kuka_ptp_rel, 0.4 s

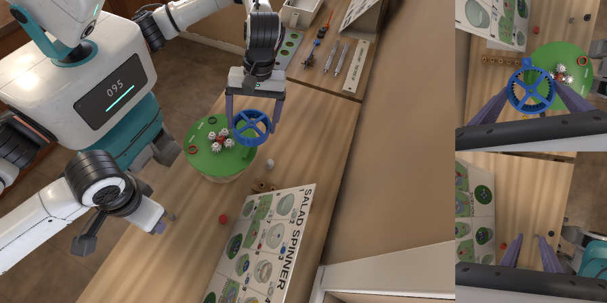R joints 111 51 -91 119 -71 98 -22, 370 -201 202, 0 -1 -100, -100 -2 0, 40. L joints 115 41 -96 101 112 -89 -10, 454 149 232, 6 -13 -99, -94 -35 -1, 109. Torso joints 357. Base. Camera 594 -219 745, -26 44 -86, 87 49 -1

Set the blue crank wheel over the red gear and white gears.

R: PTP_REL {A1 -0.08, A2 0.00, A3 -0.07, A4 -0.01, A5 -0.10, A6 -0.08, A7 -0.03}
L: PTP_REL {A1 -0.34, A2 0.90, A3 3.30, A4 12.64, A5 2.21, A6 1.52, A7 -1.64}
L: GRIP(99.2)
